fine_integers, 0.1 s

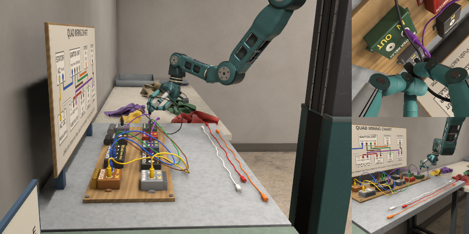R 512 -287 987, 68 30 -66, 60 29 75, 10, tips 0 15 130, 12 7 151, -10 6 151. Base. Camera 551 1150 1310, -10 -97 -24, -100 9 3
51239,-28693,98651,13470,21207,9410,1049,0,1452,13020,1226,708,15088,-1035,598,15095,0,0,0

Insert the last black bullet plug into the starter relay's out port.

51234,-28577,97014,13572,21390,9086,0,0,1442,13096,-383,-148,14070,573,-207,14103,2,0,2
